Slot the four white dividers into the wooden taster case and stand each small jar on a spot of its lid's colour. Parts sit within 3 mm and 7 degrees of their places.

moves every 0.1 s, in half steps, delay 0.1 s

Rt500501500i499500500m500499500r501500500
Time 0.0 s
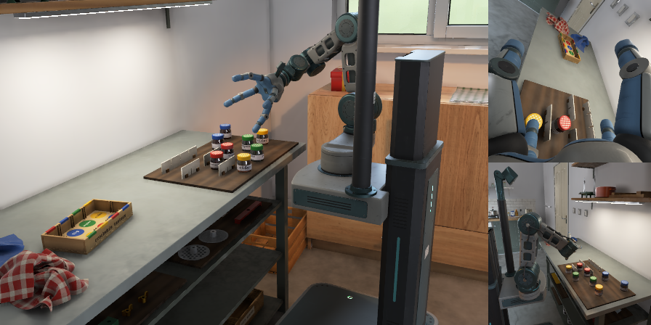C519 R498586658433533433433511573160t500407658i593500658m500593658r407500658e587530682

R500498500t500512500i488500500m500488500r512500500
R500496500
Rt500511499i489500499m500489499r511500499
Rt500510499i490500499m500490499r510500499
Rt500511500i489500500m500489500r511500500
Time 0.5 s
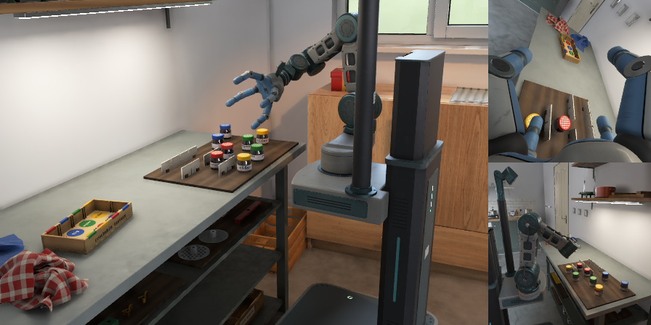C519 R498585658433533433433511573142t500420657i581500658m500581658r419500658e587530681

Rt500513500i488500500m500488500r512500500
Rt500513500i488500500m500488500r512500500
Rt500512500i488500500m500488500r512500500
R500496500t500512500i488500500m500488500r512500500
R500486500t500512500i488500500m500488500r512500500e500488500
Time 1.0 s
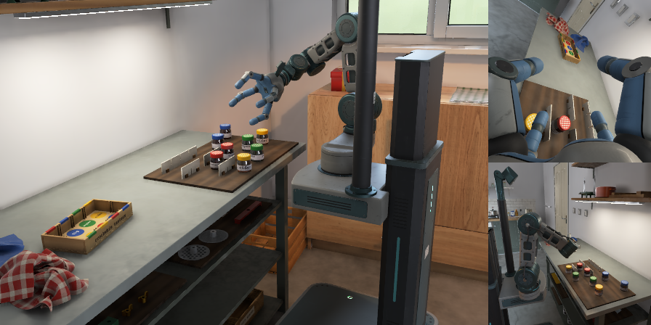C519 R498585658433533433433511573105t500439657i564500658m500564658r436500658e587530681

R500472500t500512500i488500500m500488500r512500500e498470501
R500458500t500512500i488500500m500488500r512500500e500458500
R500448500t500512500i488500500m500488500r512500500e503456497
R500446500t500512500i488500500m500488500r512500500e505456496
R500454500t500512500i488500500m500488500r512500500e502456499
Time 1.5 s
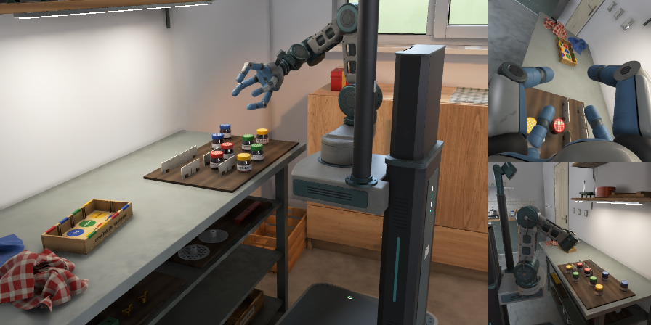C519 R498575658433533433433511573069t500458657i546500658m500546658r454500658e588523681

R500458500t500512500i487500500m500487500r513500500e500458500
R500460500t500512500i487500500m500487500r513500500e498458501
R500464500t500512500i487500500m500487500r513500500e497458503
R500476500t500505500i487500500m500487500r513500500e494464505
Rt500505500i494500500m500494500r506500500
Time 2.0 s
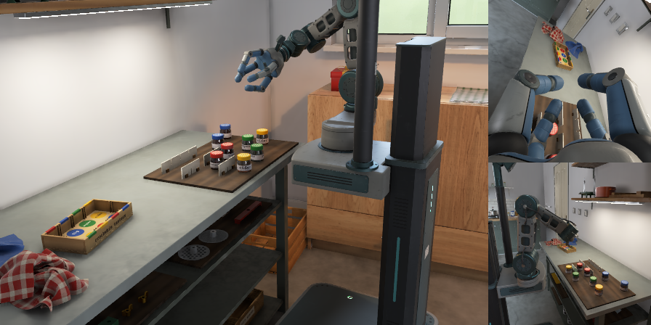C519 R498564658433533433433511573033t500476658i528500658m500528658r472500658e588511681

Ri494500500m500494500r506500500
Rt500505499i495500498m500495498r505500498
Rt500501500i498500500m500497500r503500500
Ri499500500m500499500r501500500
B499500498
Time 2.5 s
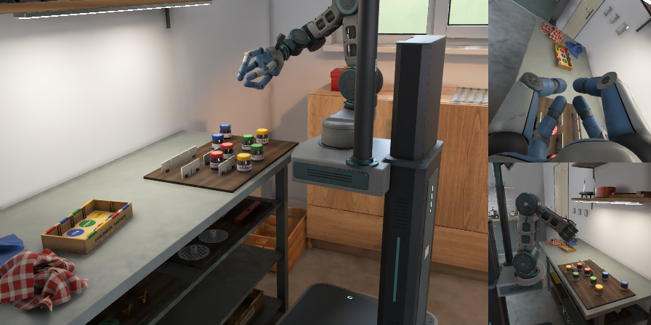C519 R498564658433533433433511573020t500481657i520500657m500520657r480500657e587509681

B494500492
B487500482
B479501471
B472501462
B466501454
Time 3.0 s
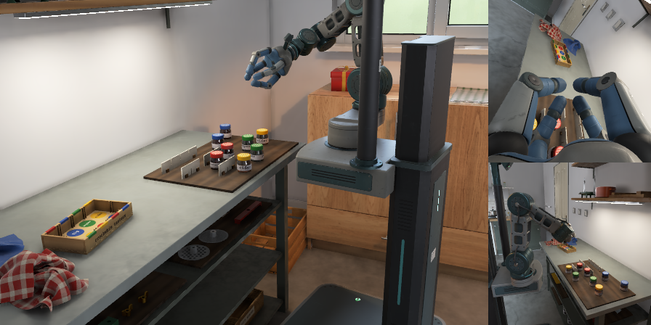C519 R505564661429533438438511577021t500480658i520500658m500520658r480500658e595509678

B460502446
R501500502 B455503438
B450503434
B447503431
B445504426
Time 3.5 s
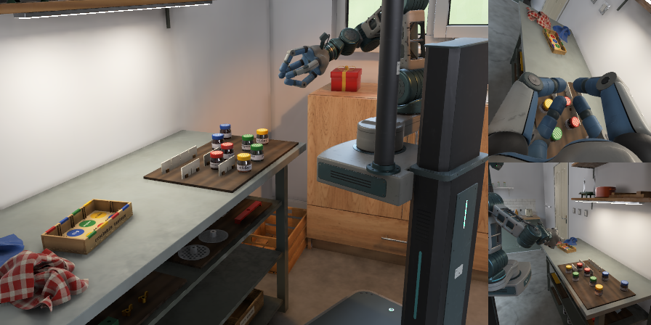C519 R534564663416533456457511590021t500480658i520500658m500520658r480500658e623509661

B443504423
B443504424
B444504426
B445504427
B448504431
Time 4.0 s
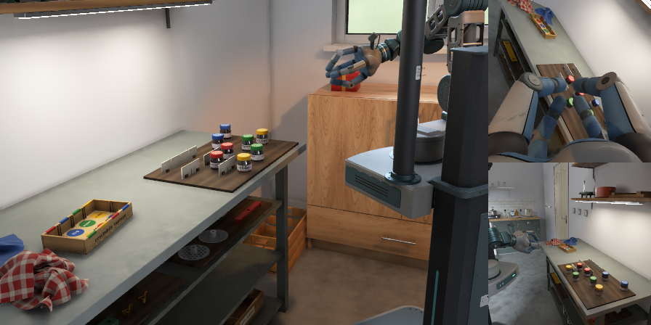C519 R570564657407533483486511598021t500480658i520500658m500520658r480500658e654509628

B452503436
B456503443
B461502450
B468502457
R498500501 B474502466
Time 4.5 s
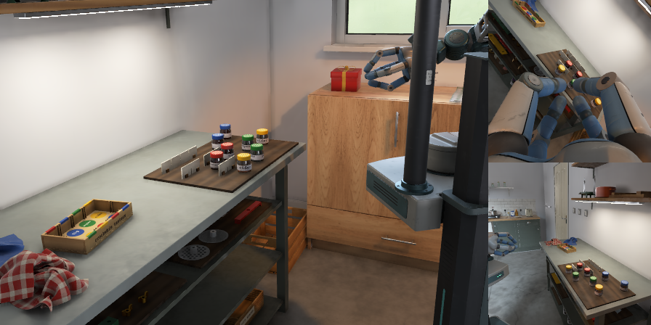C519 R596564644406532505509511599021t500480658i520500658m500520658r480500658e672509595

B481501476
R497500500 B489501488
hold
B500501503
B500501512
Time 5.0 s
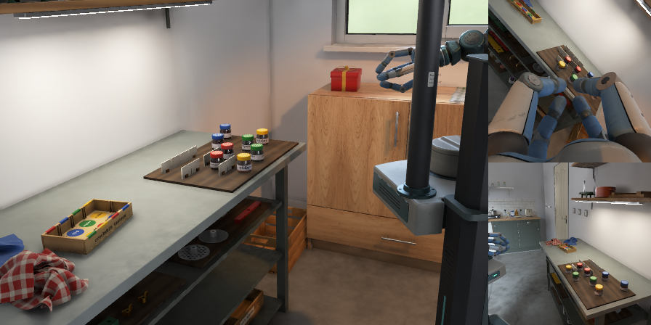C519 R602564639406533511515511598021t500480658i520500658m500520658r480500658e676509583

B500501523
R499500498 B500501533
B500501541
B500501548
B499501556
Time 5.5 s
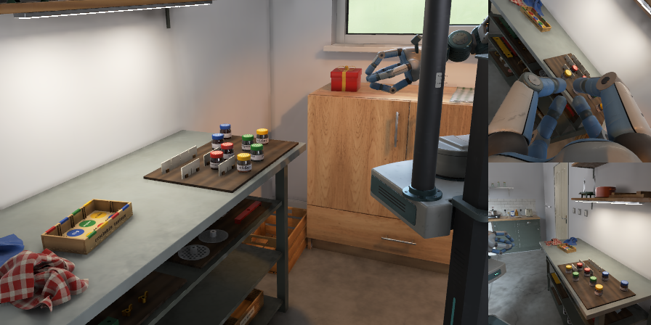C519 R592564634405533499503511599021t500480658i520500658m500520658r480500658e673509587

R498500501 B499501562
B499501568
B499501572
R499500498 B499501576
B499501578
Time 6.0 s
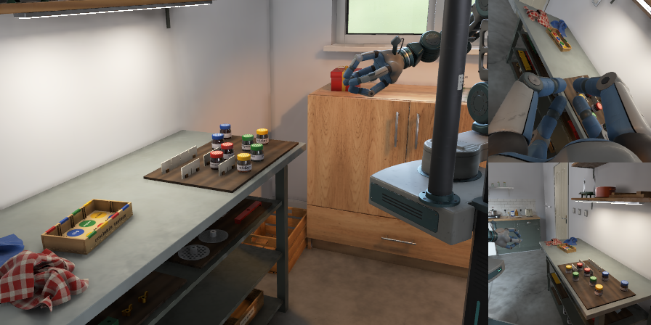C519 R573564620409533475478511597021t500480658i520500658m500520658r480500658e663509595

B499501579
B499501579
B498501578
B498501575
B499501573
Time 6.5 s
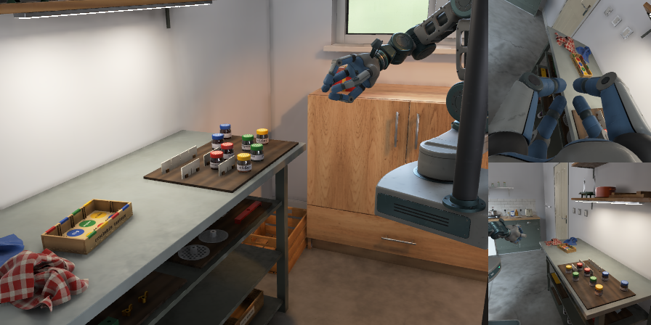C519 R555564598420533449450511586021t500480658i520500658m500520658r480500658e650509601

B499501568
B498501562
B498501555
B499501549
B499501540
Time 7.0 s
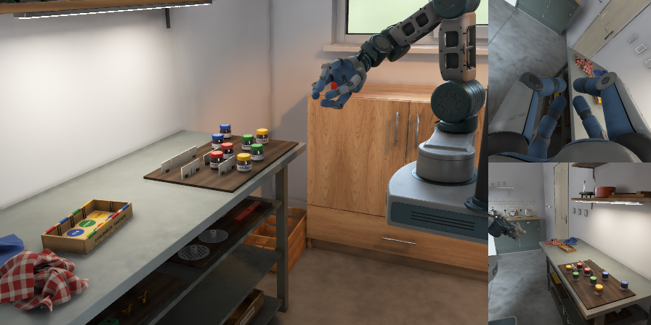C519 R547564576435533431430511571021t500480658i520500658m500520658r480500658e637509603

R500500503 B499501531
B499501523
B499501514
B500502505
B506502500
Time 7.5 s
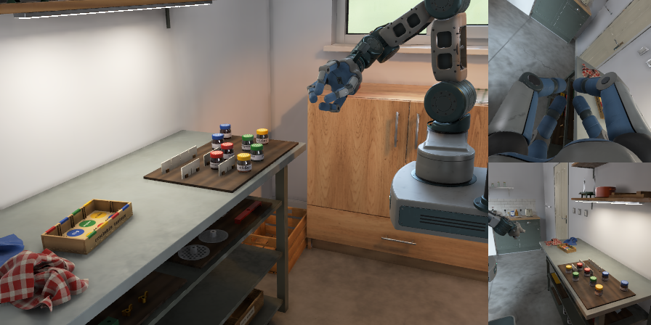C519 R546564568442533425424511564021t500480658i520500658m500520658r480500658e632509603

B516501497
B527501492
B536501487
B545500486
R498500501 B552499485
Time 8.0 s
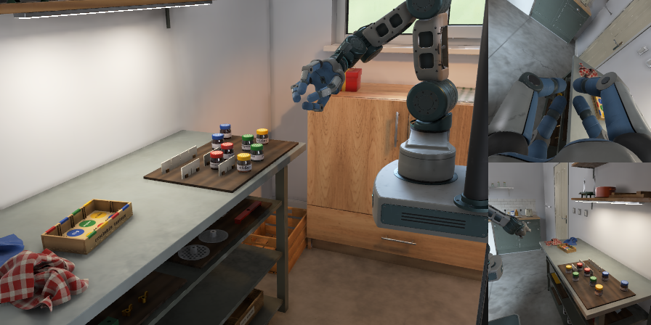C519 R533564572443533425423511563021t500480658i520500658m500520658r480500658e621509607

B558499485
B562499487
B565498488
B565498488
B563498490
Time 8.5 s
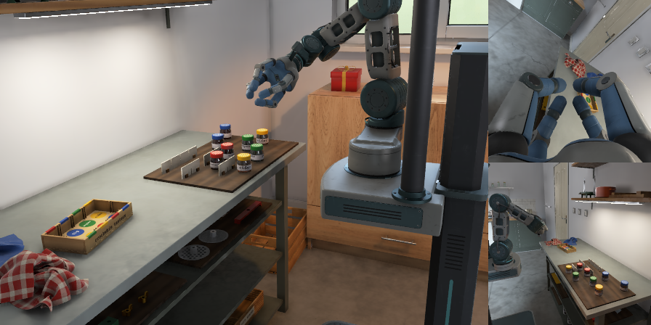C519 R502564589441533426425511565021t500480658i520500658m500520658r480500658e592509620

B560498492
B556498494
B549498496
B541498497
B532498498
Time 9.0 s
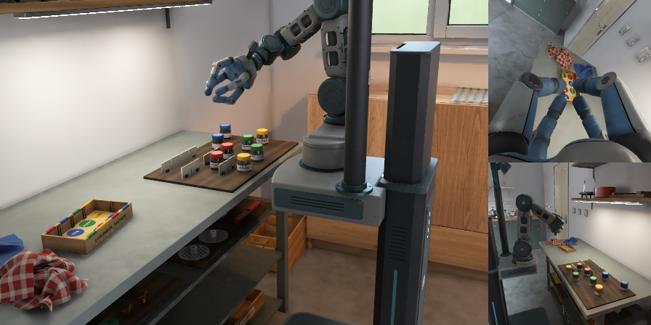C519 R474564604440533427426511566021t500480658i520500658m500520658r480500658e564509634

B522498501
B512498503
hold
hold
hold
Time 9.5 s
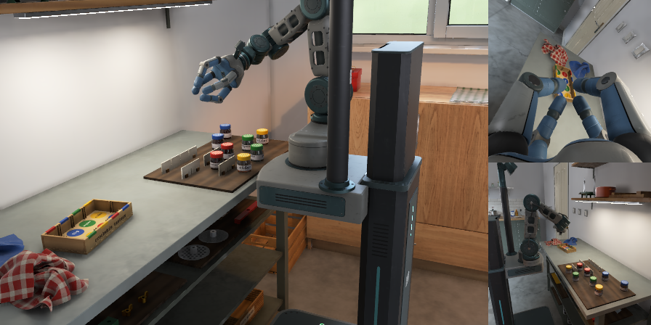C519 R467564608439533427426511567021t500480658i520500658m500520658r480500658e554509639

hold
R500500500
hold
hold
hold
R497506508505504496500 B500500500
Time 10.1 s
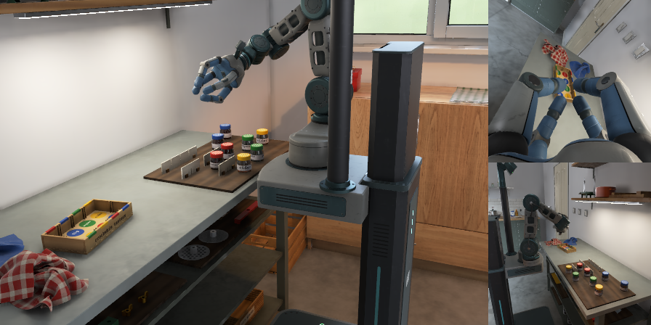C519 R467564608439533427426511567021t500480658i520500658m500520658r480500658e554509639

R493512516509510489500
R488518526515514484500
R485524534522518479500
R484526540525520476500
R484526540525520476500
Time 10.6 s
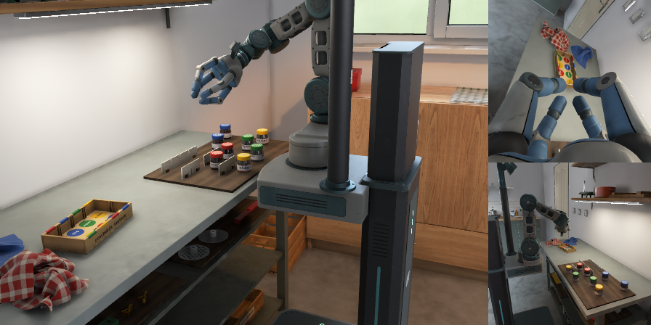C519 R465568613437547438434511574021t500480658i520500658m500520658r480500658e558508635

R484526540525520476500
R481526540525520476500
R481526540526518475500
R481526540526518475500
R483528538526518475500
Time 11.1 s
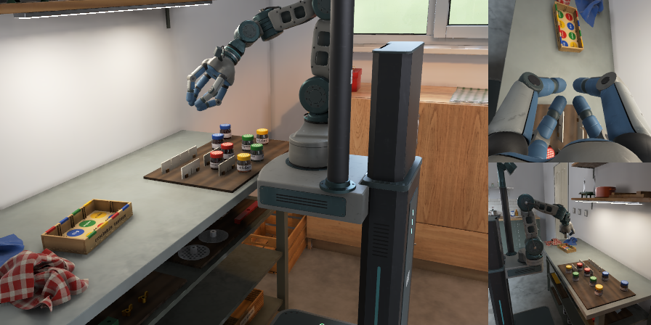C519 R460576625441572462450505587021t500480658i520500658m500520658r480500658e561509633

R483528538527516477500
R481528540527514477500
R480530541528514474500
R477534546526514472500
R473540555523512472500
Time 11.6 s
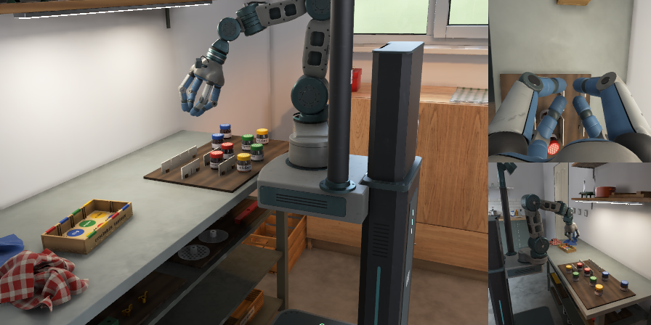C519 R456584636456589489463493593021t500480658i520500658m500520658r480500658e553509636

R468552570513508476500
R465560582499502480500
R465564591484498487500
R464564594475496492500
R466562592468496496500
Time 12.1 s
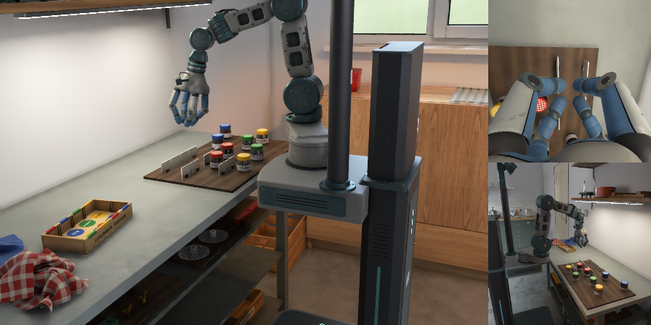C519 R447598655475597495466496594021t500480658i520500658m500520658r480500658e529510642

R466562590462496498500
R468560588462498501500
R468558583463498503500
R476546565470498502500
R485532544480500501500
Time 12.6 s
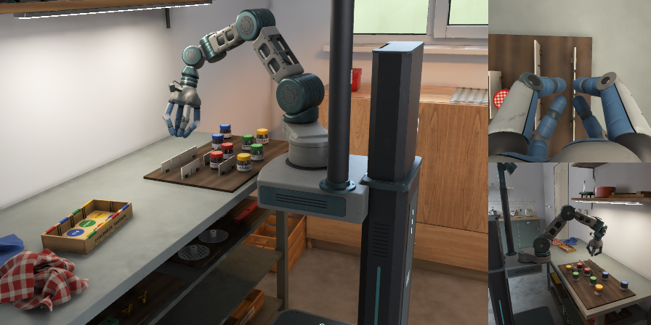C519 R438614678478591463463527589021t500480658i520500658m500520658r480500658e505527669

R491516521490502501500
R497504505
hold
hold
R502520496
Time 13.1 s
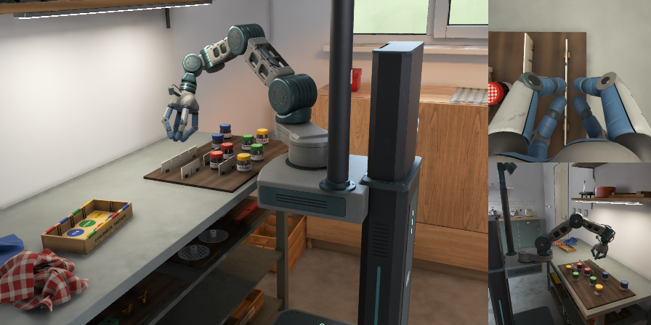C519 R436618684478587455464536586021t500480658i520500658m500520658r480500658e499536678

R503542492e510514502
R508558491e508518503
R508564494501502502500t500505500i495500500m500495500r505500500
R503556495
R500540497t500505500i495500500m500495500r505500500
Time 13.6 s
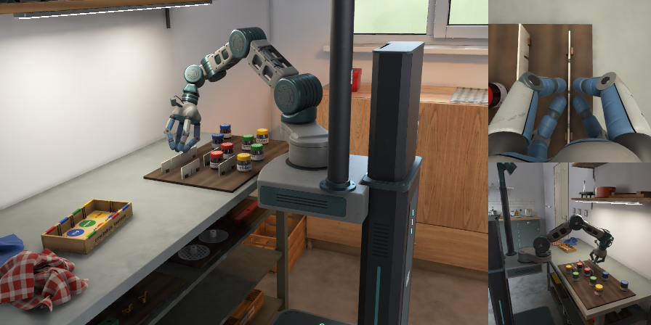C519 R437629682478587455464536586020t500481658i520500658m500520658r480500658e500540679

R500520500t500506500i495500500m500495500r505500500
R500506500t500505500i495500500m500495500r505500500
Ri494500500m500495500r505500500
Rt500504498i494500497m500495497r505500497
Rt500509494i486500492m500486492r513500492
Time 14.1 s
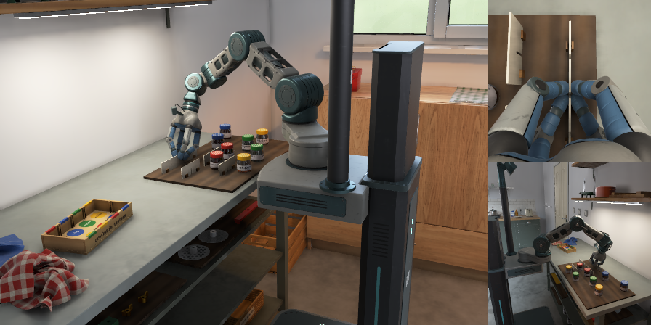C519 R437635682477587456464535587008t500487659i514500659m500514659r486500658e499542679

Rt500515491i479500486m500479486r521500486
R499496498t500515491i478500486m500478486r522500486
R500478500t500514492m500479487r520500487
R500458497
R495432485
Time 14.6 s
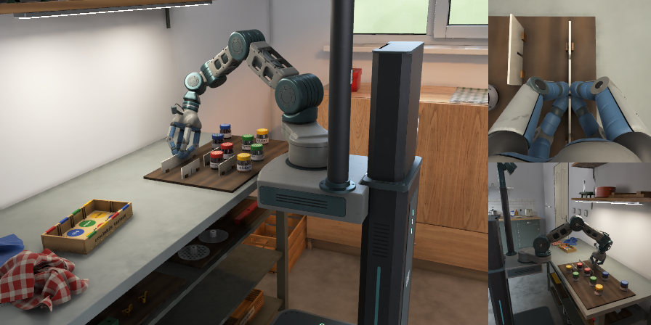C519 R437633682477587456464535587004t500489657i512500657m500512657r488500657e500541679

R488420468500498500500
R479434442498496501500
R470460418497496500500
R463482405497496500500e481478456
R461494399497496500500e482484455
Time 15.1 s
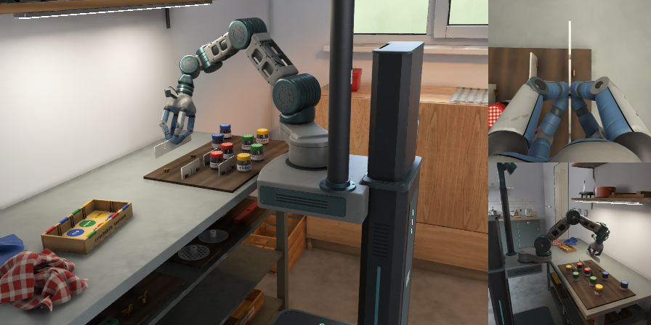C519 R433617670478586455463535586004t500489657i512500657m500512657r488500657e500531671

R464500399498496501500e479486454
R465500401500494500500e475486453
R464500399500494500500e474490454
R464500399498496501500
R462500401498496501500
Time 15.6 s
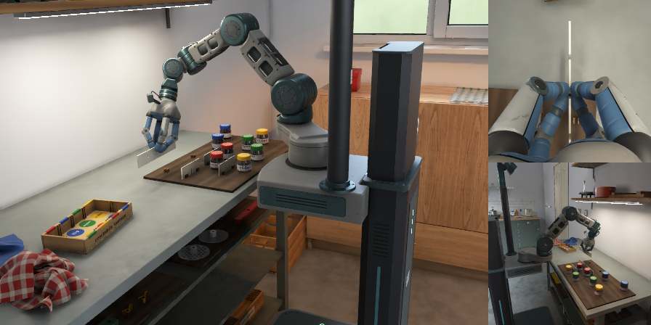C519 R423616643480586453459536584004t500489657i512500657m500512657r488500656e494527658

R462500401498496501500
R464500399498496501500
R465500401498496501500
R464500402498496501500
R462500401500496500500
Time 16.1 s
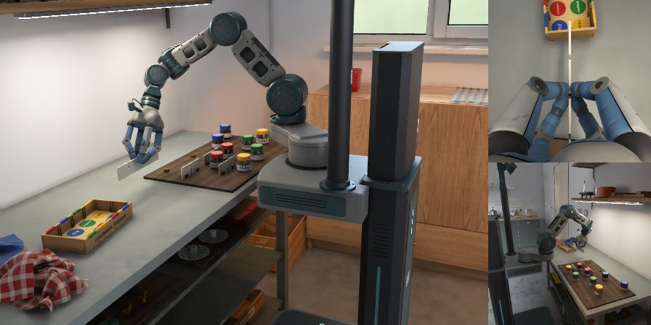C519 R414616616481585451455537582004t500489657i512500657m500512657r488500656e485526645

R464500399500496500500
R464500399498496501500e465514453
R464504402498496501500
R464508402498496501500
R462516401498496501500
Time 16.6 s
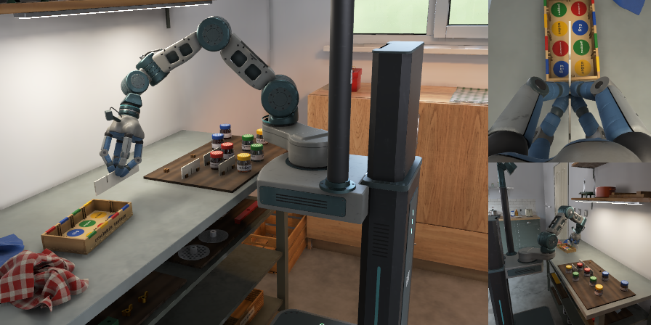C519 R405617589483585450452537580004t500489657i512500657m500512657r488500656e475528632

R465522404498496501500
R466522408498496501500
R467522412498496501500
R474518430
R484512453498498501500
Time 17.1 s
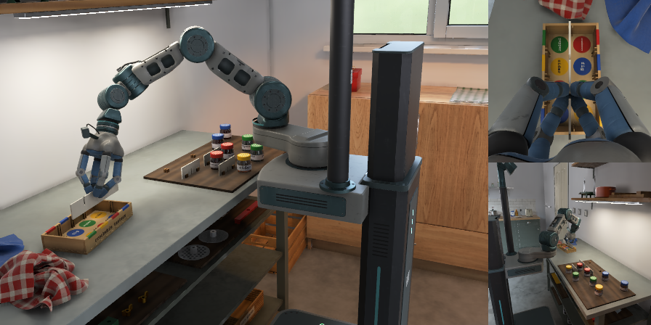C519 R395622563485584449449538577004t500489657i512500657m500512657r488500656e463534617

R492504478
hold
R500500500
Ri479499486r519499488
hold
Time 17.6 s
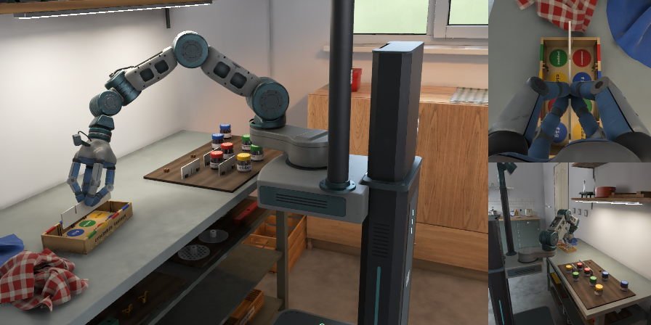C519 R393624557486584448448538576004t500489657i512500657m500512657r488500656e460536613

R500506500501500502500
R500512500503500503500
R500514500
R501514502
R501514502
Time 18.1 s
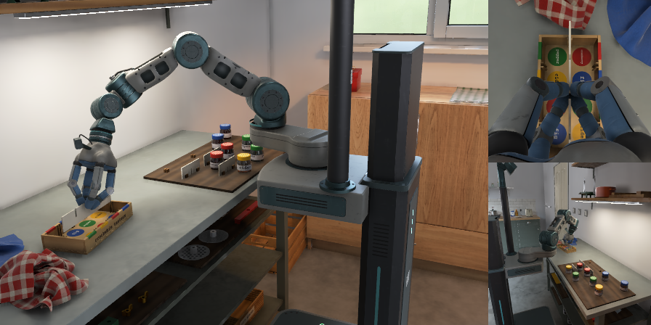C519 R393626557484584449448537577004t500489657i512500657m500512657r488500657e460537612

R500516503503502500500
R500524500504502499500
R500532497509500498500
R499534496
R500532497t500510494i484499490m500484491r515499492e493520495
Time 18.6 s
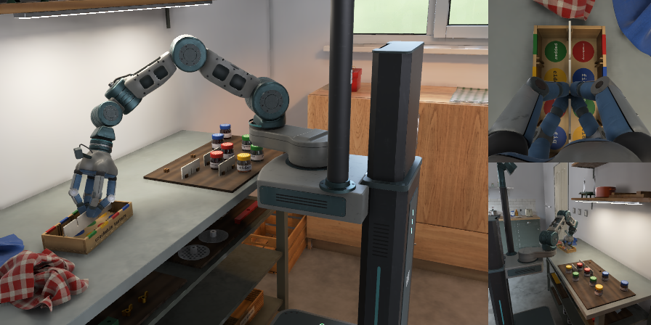C519 R393633557485587452448534578004t500489657i512500657m500512657r488500656e458539611

R500518500t500503498i494500497m500495497r505500497
Rt500499500i501500500m500501500r499500500
Rt500497500i503500500m500503500r497500500
Rt500495500i505500500m500505500r495500500
Rt500492500i507500500m500508500r492500500
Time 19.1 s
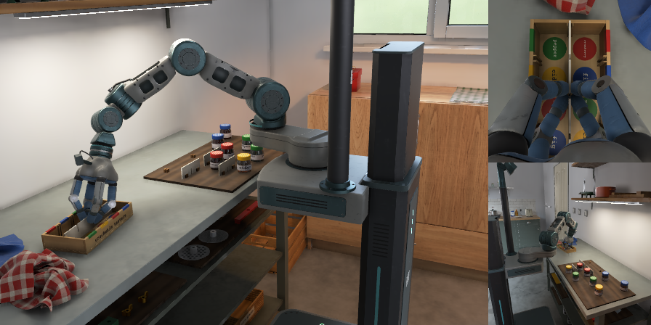C519 R393636556485587453448534579009t500486657i514500657m500514657r486500657e457541610

Rt500492500i508500500m500508500r492500500
Rt500496500i504500500m500504500r496500500
Rr499500501
Rt500501501
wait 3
R500478500
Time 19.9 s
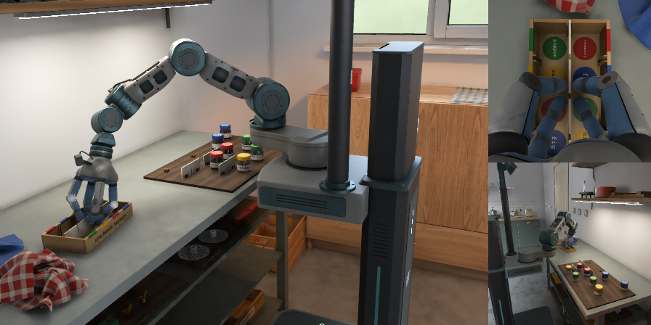C519 R393636556485587453448534579023t500479658i521500657m500521657r479500658e457541610

R501452502
R505424506501500502500
R510408515505502503500t500494500i505500501m500506501r494500500
R530418538515504508500t500483500i517500501m500517501r483500500
R548442559523506515500
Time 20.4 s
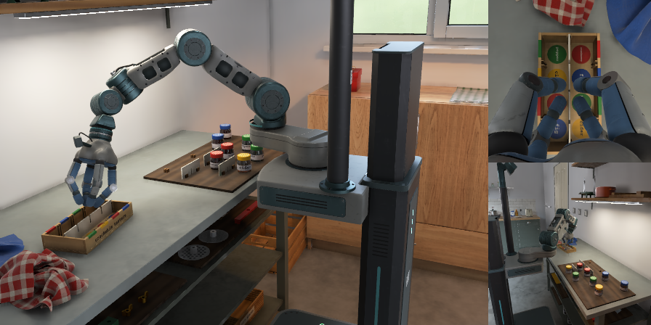C519 R394622558483587454448532580024t500478658i522500657m500522657r479500658e463533612

R560466573528508518500i512500500
R563484580531510521500
R564492584531512518500
R567492588531514515500
R565492589528514511500
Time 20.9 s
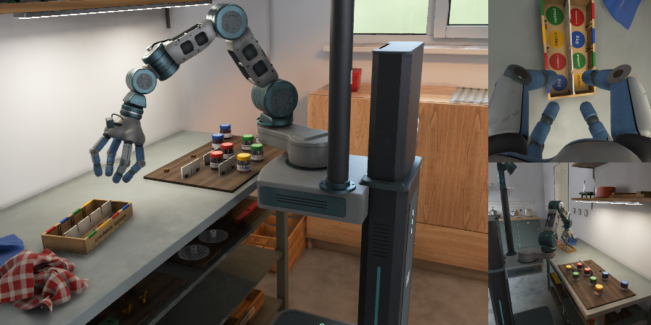C519 R408612578465591478452504588056t500463658i538500658m500538658r463500658e488517617

R565494589524514506500
R567498590518514500500
R567498590515514495500
R565498592512514490500
R564500590510512487500
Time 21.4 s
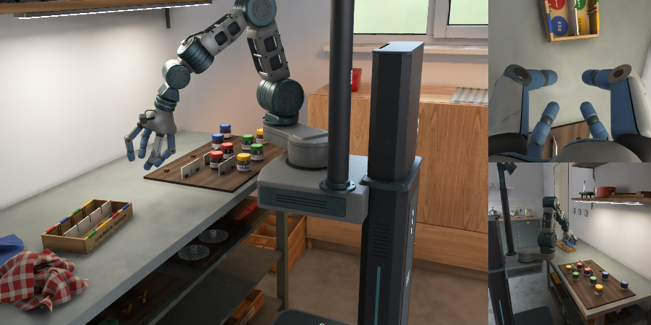C519 R425611602460591500464485592056t500463658i538500658m500538658r462500658e507511625

R564504590505510485500
R564504590503510485500
R565506592501512483500
R562508591499510483500
R561512590497510481500
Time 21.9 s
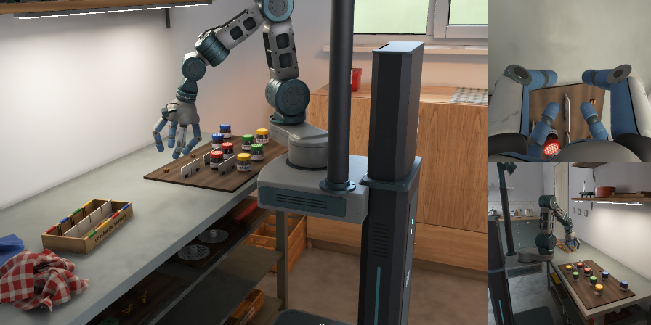C519 R443611627472596507471484595056t500463658i538500658m500538658r462500658e520509633

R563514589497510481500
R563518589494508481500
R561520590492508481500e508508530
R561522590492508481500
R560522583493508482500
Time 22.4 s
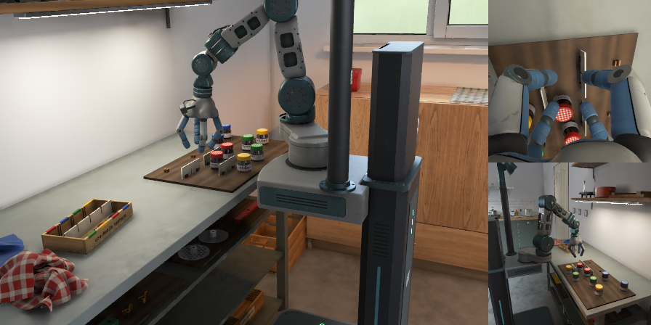C519 R460616651489599504477493597056t500463658i538500658m500538658r462500658e525510639

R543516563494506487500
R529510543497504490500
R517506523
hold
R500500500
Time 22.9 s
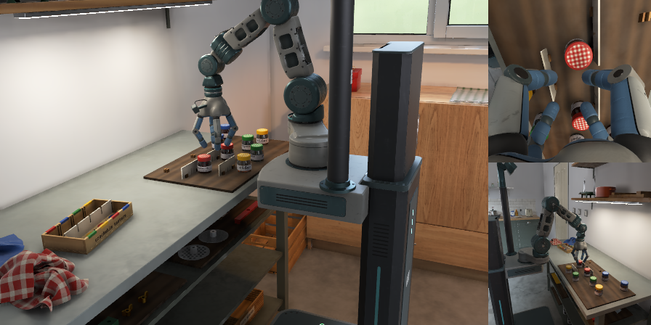C519 R471620666500600499481501598056t500463658i538500658m500538658r462500658e524511645

hold
hold
R493500495501494502500
R485500489501488502500
R476498481503480503500
R471498475504474505500
